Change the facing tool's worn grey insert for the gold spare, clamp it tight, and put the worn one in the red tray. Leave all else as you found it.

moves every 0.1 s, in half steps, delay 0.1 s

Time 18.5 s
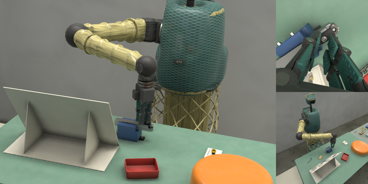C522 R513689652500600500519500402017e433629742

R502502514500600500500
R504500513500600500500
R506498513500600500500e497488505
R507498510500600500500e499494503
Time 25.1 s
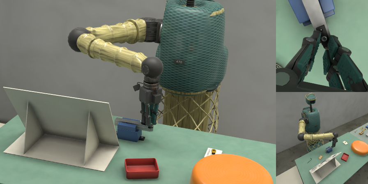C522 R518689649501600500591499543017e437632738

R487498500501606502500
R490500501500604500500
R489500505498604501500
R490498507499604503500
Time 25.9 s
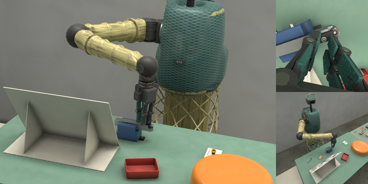C522 R513689651500600500545500411017e433629741

R500498515500600500500
R502500514500600500500
R504500511501602502500
R505498511501600502500e497488505
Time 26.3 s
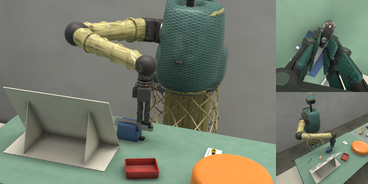C522 R513689654500600500472500404017e432626742

R508500512498600501500e499492503
R509502510498600501500e499492503
R511500507500600500500e504490499
R512498505500600500500e504490499
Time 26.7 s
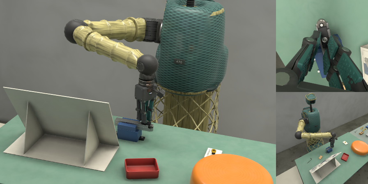C522 R515689656500600500415500448017e432624743

R514498504500602500500
R513498502500602500500
R514500498500600500500
R513500494501598502500e512488492
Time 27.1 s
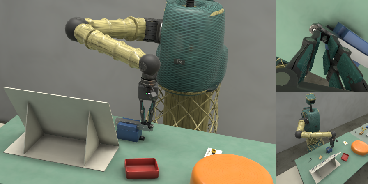C522 R517689656500600500402500521017e434621742

R513500494501600502500e512490492
R510500493500602500500e511486495
R507498489498604501500e513484494
R507498487498606501500e513484494
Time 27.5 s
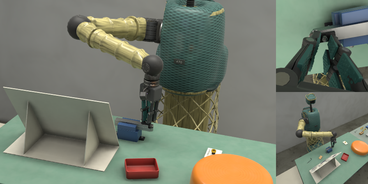C522 R520689655500600500443500582017e437618740

R505500488500604500500e513484494
R500500487500602500500e513482494
R498502488501598502500e511486495
R499502490501576502500
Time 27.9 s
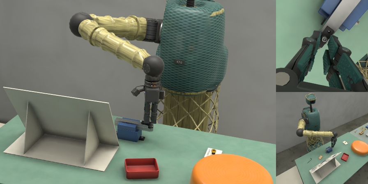C522 R520689652500600500516500599017e440614739

R501502496500544500483
R499498498498522501500
hold
R500498500
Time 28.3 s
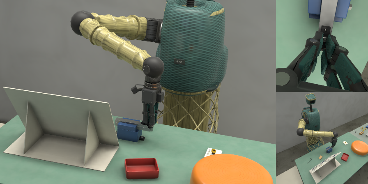C522 R520690651500600500545500589008e440613739

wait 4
R500496500
hold
hold
R502496506500456500500
R504496511500414500500
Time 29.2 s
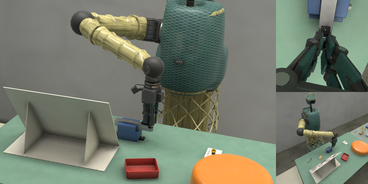C522 R520690651500600500534500594008e440614739

R502496512502396499500e489520504
R498496513502394499500e487524504
R495496512502396499500
R493496513500396500500
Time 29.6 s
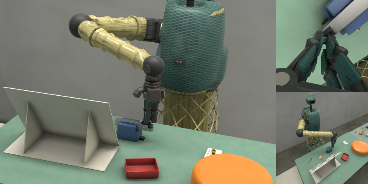C522 R520690654500600500458500591008e437618740

R492496509500396500500
R490496507500396500500e487520506
R489496505500398500500
R489496504500400500500
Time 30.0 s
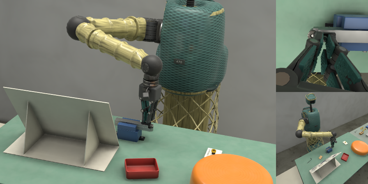C522 R518690656500600500407500537008e434621742

R487496500500400500500
R489496497500400500500
R490496495500400500500e494516502
R489496493499400498500e494516502
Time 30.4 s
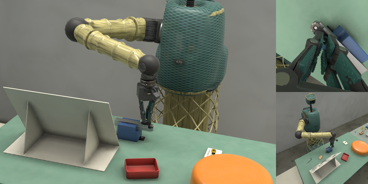C522 R515690656500600501407500464008e433624743

R491496490499400498500e494516502
R493496490499400498500e499512498
R496496489497400499500e503512495
R498496488497398499500e503512495
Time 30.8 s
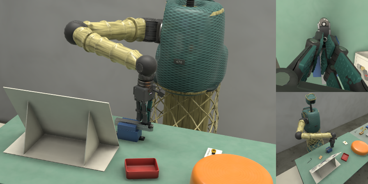C522 R513690654500600501456501410008e432627743

R500496487499400498500e505508494
R504496486499400498500e505510494
R506496486499400498500e508510491
R508496487499400498500e508510491
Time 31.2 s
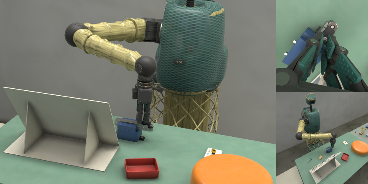C522 R513690651500600501529501404008e433629741

R511496488499400498500e508512491
R512496490499398498500
R514496491499398498500
R515496495499396498500
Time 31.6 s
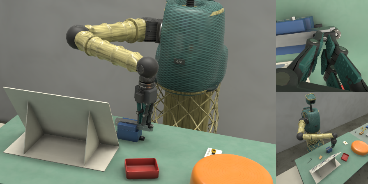C522 R514690649500600500587501450008e435631739

R516496497499394498500
R516496499501394497500e506512494
R515496502501398497500e505516494
R514496504501402497500e505512494
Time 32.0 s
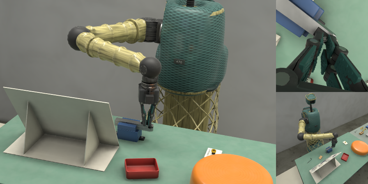C522 R517690649500600500597500525008e437633738

R512496505500426500500
R508496504500454500510
R505496503502478499508
hold
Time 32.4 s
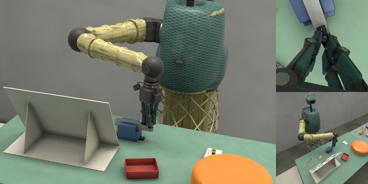C522 R519689649500600500580500561017e437633737

R500502500500500500500
hold
hold
hold
hold
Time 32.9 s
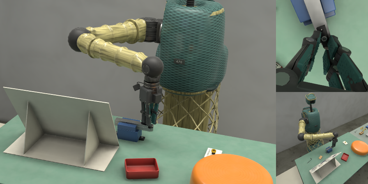C522 R519689649500600500580500561017e437633737

hold
R500500500
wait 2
R495500497500544500500
R490498495500586500500
R488496495500602500500e497496503
